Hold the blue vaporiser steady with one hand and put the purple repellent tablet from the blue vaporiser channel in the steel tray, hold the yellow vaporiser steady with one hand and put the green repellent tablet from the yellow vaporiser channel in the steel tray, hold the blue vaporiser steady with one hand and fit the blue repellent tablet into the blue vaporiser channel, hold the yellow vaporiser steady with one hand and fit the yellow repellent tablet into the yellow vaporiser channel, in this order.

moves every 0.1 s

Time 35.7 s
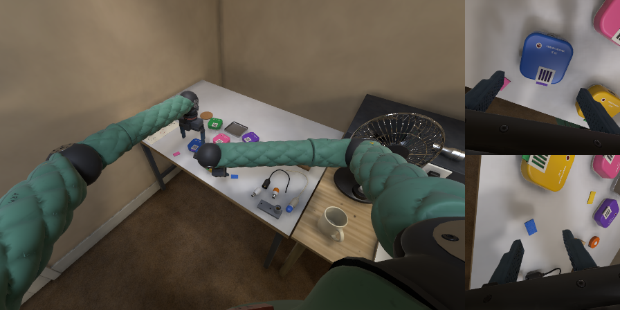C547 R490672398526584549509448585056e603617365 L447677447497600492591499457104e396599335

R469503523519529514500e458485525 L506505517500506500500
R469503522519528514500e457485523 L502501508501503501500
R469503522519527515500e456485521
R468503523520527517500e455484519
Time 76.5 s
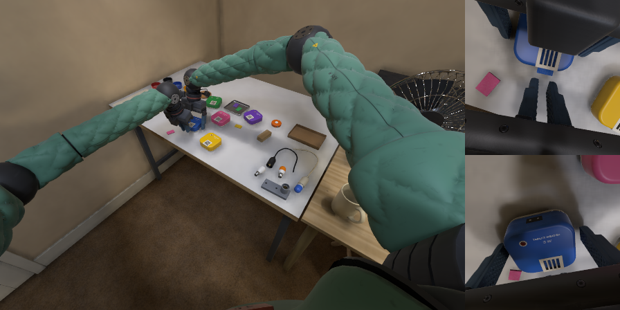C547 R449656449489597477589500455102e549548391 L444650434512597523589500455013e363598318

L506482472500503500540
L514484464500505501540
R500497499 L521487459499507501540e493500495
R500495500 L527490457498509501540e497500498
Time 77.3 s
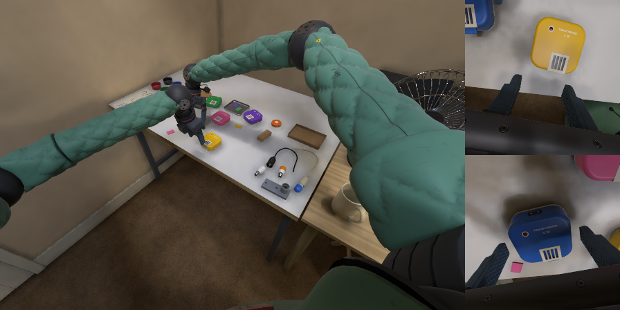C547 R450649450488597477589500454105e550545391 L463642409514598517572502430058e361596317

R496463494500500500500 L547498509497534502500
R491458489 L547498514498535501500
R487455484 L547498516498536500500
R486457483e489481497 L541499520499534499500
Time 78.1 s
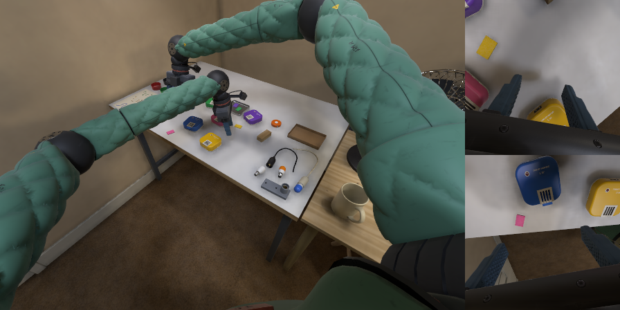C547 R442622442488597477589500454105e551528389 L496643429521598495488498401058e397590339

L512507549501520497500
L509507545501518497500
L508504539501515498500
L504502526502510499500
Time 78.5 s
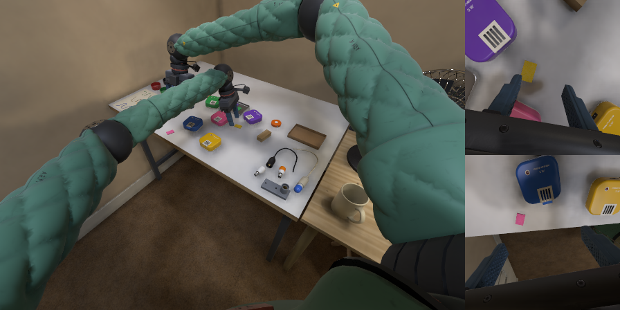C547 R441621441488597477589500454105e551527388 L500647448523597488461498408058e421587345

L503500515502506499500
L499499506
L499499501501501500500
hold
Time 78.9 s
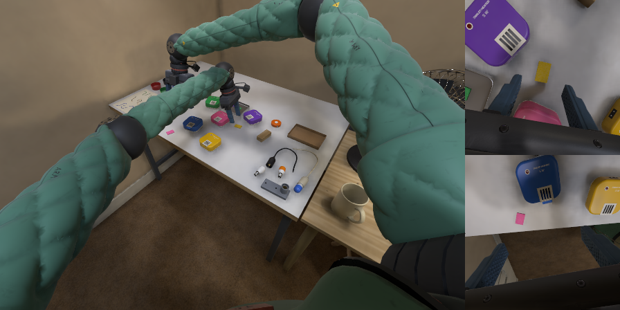C547 R441621441488597477589500454105e550527389 L501648452523597488456500410058e428585346

hold
L500500498500500500482
L500503498500500500475
L501508497
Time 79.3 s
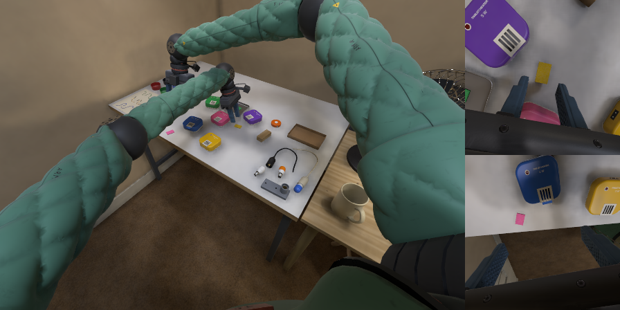C547 R441621441488597477589500454105e550527388 L501649452523597488456500410040e428586346

L502512497
L503514497
L502513497e520504499
L501510497
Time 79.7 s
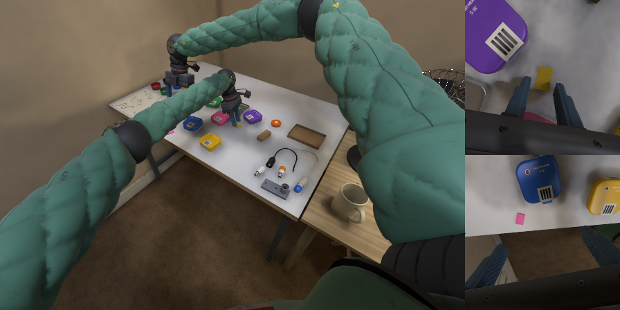C547 R441621441488597477589500454105e550527388 L502654452523597488456500410033e430588346

L500505498
L500503497
hold
L499499498
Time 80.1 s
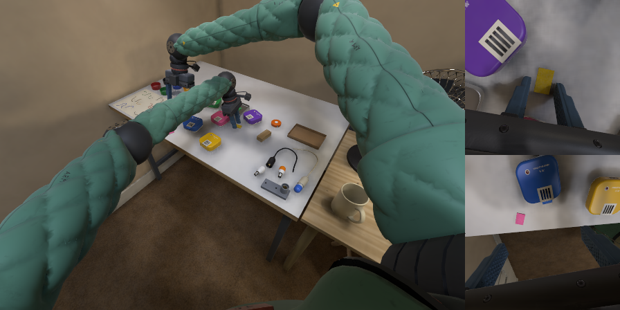C547 R441621441488597477589500454105e550527389 L503657451523597488456500410033e430589346

L499499498500500500482
hold
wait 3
L499499498500500500493
hold
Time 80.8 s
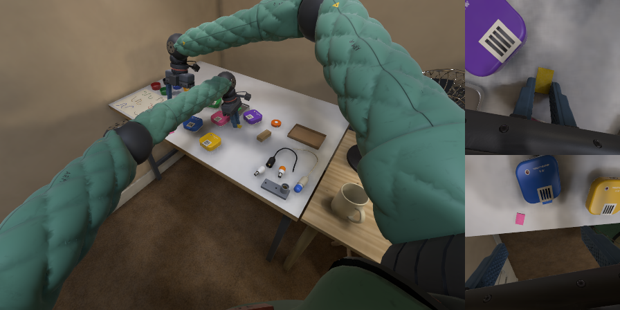C547 R441621441488597477589500454105e550527389 L503657452523597488455500410021e430589346

L499499498501500500504
hold
L499499498500500500500
hold
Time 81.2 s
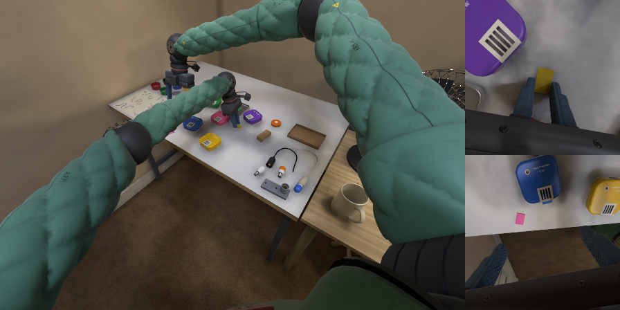C547 R441621441488597477589500454105e550527389 L503657452523597489456500410021e430589346

hold
L499497498
L499495498
L499489498
L498482498
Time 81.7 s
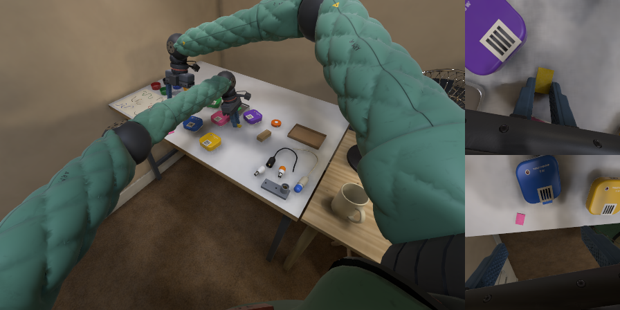C547 R441621441488597477589500454105e550527388 L502657451523597488456500410021e430589346

L498475495500499500500
L499473490500497500500
L501473481500493501500e484495499
L499477472500488502500e472499496
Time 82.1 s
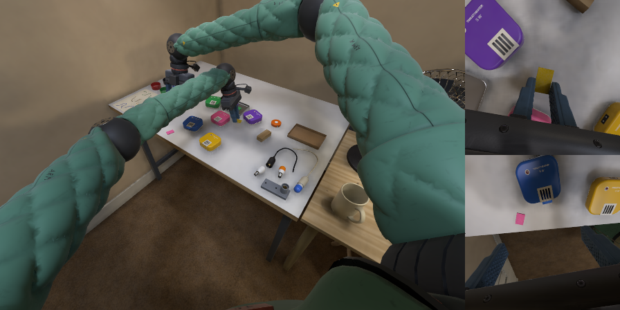C547 R441621441488597477589500454105e550527388 L502646448523597490460500408021e421586345

L494482463500483502500e461505492
L487489458500478502500e454510487
L478494457500475501500e451512484
R500499498 L472497457499472501500
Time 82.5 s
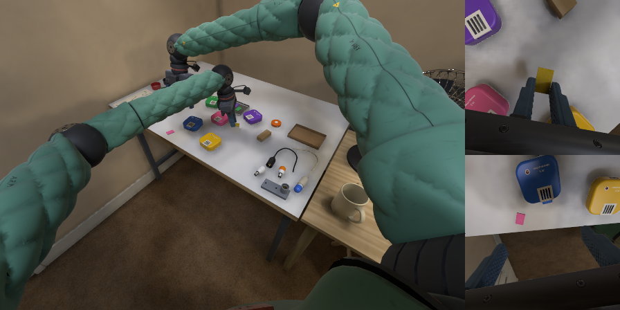C547 R441621441488597477589500454105e551527389 L499641434522598497485500401021e399588340

R503501496 L468499459499471501500
R509505493500502500500 L468500460500472500500
R518511487500504500500 L466501460500471500500
R525516481500505500500 L465502463500472499500
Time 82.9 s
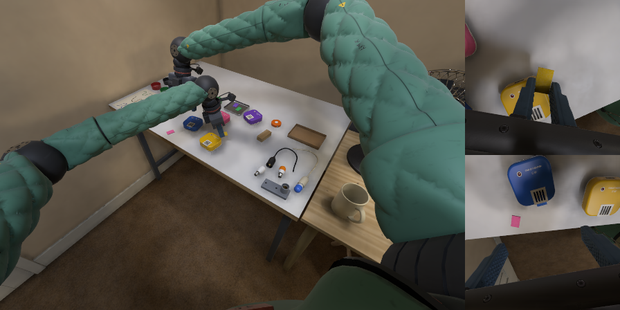C547 R446624438488597477587500452105e556527389 L484641415520598508532501405021e377593329

R531522477500507500500 L461504467501473498500e458512470
R536526474500508500500 L457505471501474498500
R537526472500508500500 L459505477501477498500
R537526472500508500500 L463506481500479498500
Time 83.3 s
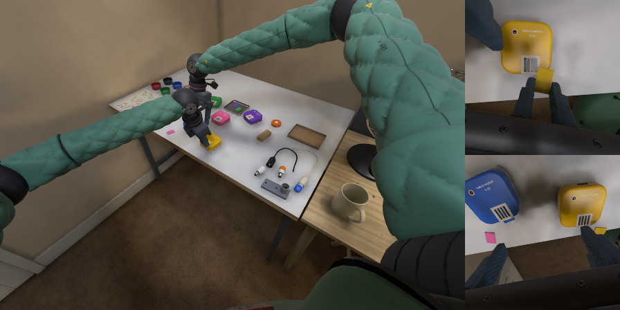C547 R460634429485597479582500442105e572527388 L467643403518597516564501423021e359597316

R534523475500507500500e532518498 L474504487500485498500
R529520479500506500500e530522498 L484502492500491499500
R521514485500505500500 L493501496
R512508490
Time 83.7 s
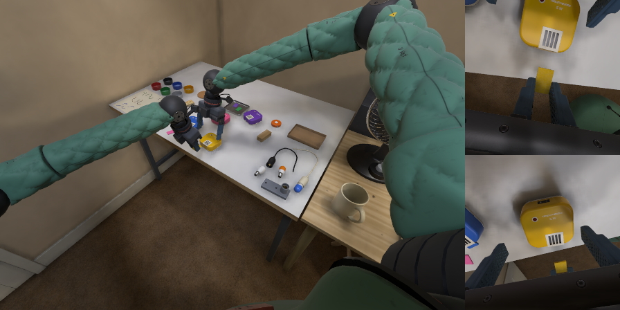C547 R472644420483597481576501435105e586531386 L459645400517597519575500434021e353599310

R505502494
L499498498
hold
hold
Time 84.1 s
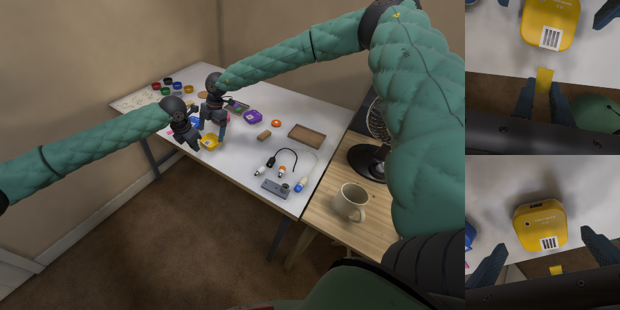C547 R474645419483597481576500435105e587531386 L459645400517597519575500434021e353599309

R500500499500501500491 L501501500
R500502499 L501503501
R499506498500501500500 L502506503
R498510498500501500500 L503508505501501500500
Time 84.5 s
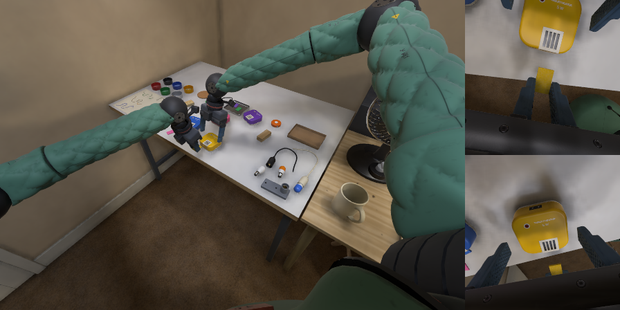C547 R474646419483597481575500434096e587532386 L460647401517597519575500434021e353600310

R498513497 L504509505
R498515497 L504507504
R498515497 L503504503
R498513497 L502501501
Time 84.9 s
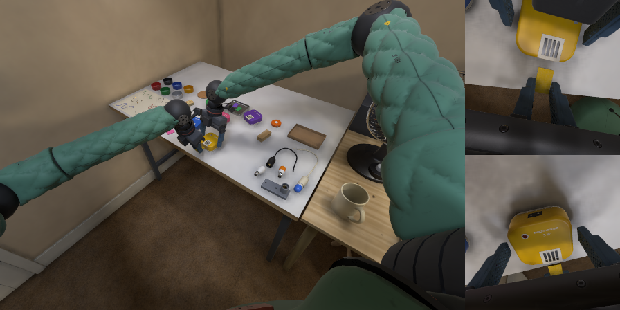C547 R473652418483597481574500433096e585536387 L462650403517597519574500433021e356602311

R498508497
R499504498
hold
L500499499
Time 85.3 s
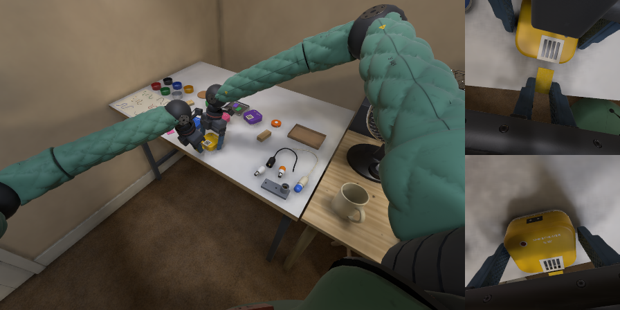C547 R473656418483597481574500433096e584537387 L462651403517597520574500433021e356602311

R499499498500500500477
hold
R500498499
hold
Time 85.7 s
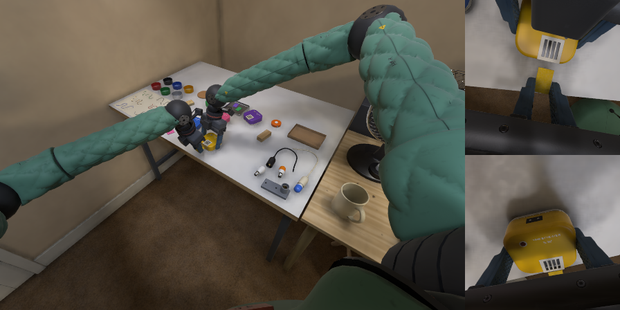C547 R473656418482597481574500433080e584538387 L462651403517597520574500433021e356602311

hold
hold
hold
R499498499500500500490
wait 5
L500498500
L501498502
L502498503500500499500
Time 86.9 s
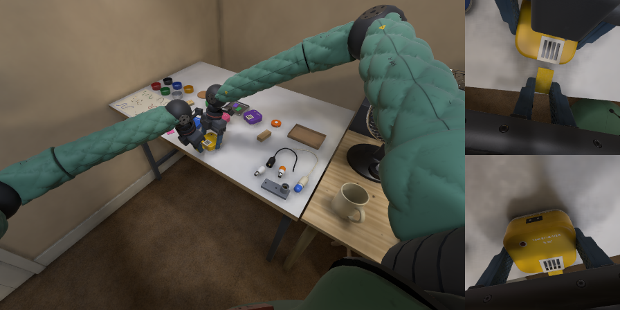C547 R472656418482597481574500433080e584538387 L462651403517597520574500433021e357602312

L503499504
L503499504
L504498504
L503498503
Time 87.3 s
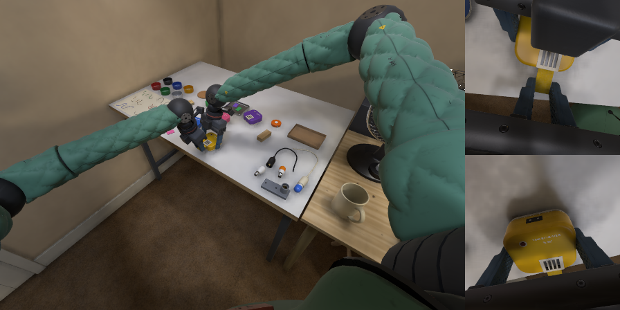C547 R473656418482597481574500433080e584538387 L464651406518596519574500433021e358602313

L502498502
hold
hold
hold
L501499500
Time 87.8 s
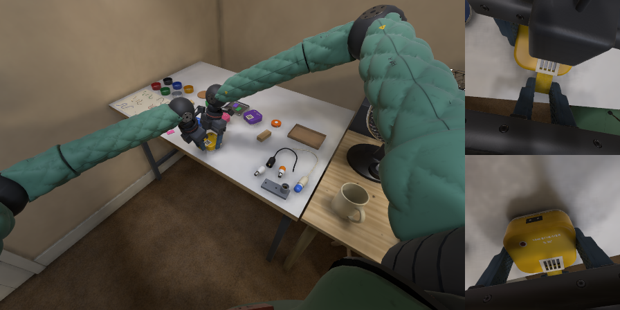C547 R472656418482597481574500433080e584538387 L464651406518596519574500433021e359602313

L503499502
L503499503
L503498502500500500510
L502498501500500500508
